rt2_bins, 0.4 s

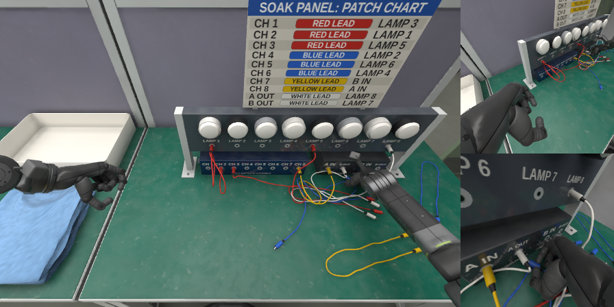R 555 -460 808, 33 23 -91, 57 -82 0, 1, tips 18 34 106, 19 56 108, 7 44 73, -10 40 65, -21 39 58. L 350 278 1027, -20 -46 -86, -95 31 6, 13, tips 18 -27 107, 17 -67 108, 7 -44 74, -10 -40 66, -21 -39 59. Base. Head 0 47. Camera 70 0 1485, 68 0 -73, 0 -100 0

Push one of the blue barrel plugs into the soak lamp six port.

0 107 134 163 142 137 117 254 129 131 127 128 125 127 128 128 127 128 129 127 128 129 127 128 128 128 128 128 128 220 128 128 128 128 128 128 128 128 128 128 128 128 128 128 128 128 128 128 128 128
